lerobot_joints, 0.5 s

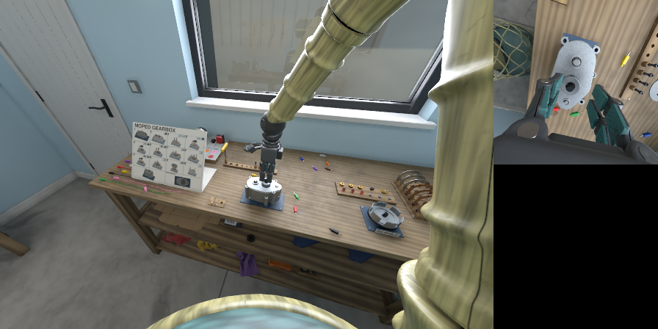R joints 152 4 9 117 -12 -36 129, 649 -164 153, 1 1 -100, 92 -40 0, 54. Torso joints 618. Base. Camera 135 -11 619, 78 -10 -62, -13 -99 0
{"j1.pos": 152.2, "j2.pos": 3.5, "j3.pos": 9.1, "j4.pos": 117.0, "j5.pos": -11.8, "j6.pos": -36.0, "j7.pos": 129.5, "grip.pos": 48, "t1.pos": 618.2, "forward.pos": 0.0, "left.pos": 0.0, "turn_left.pos": 0.0}

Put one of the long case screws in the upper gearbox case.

{"j1.pos": 143.4, "j2.pos": 6.7, "j3.pos": 7.2, "j4.pos": 103.1, "j5.pos": -14.2, "j6.pos": -41.3, "j7.pos": 125.4, "grip.pos": 48, "t1.pos": 618.0, "forward.pos": 0.2, "left.pos": 0.0, "turn_left.pos": 0.0}
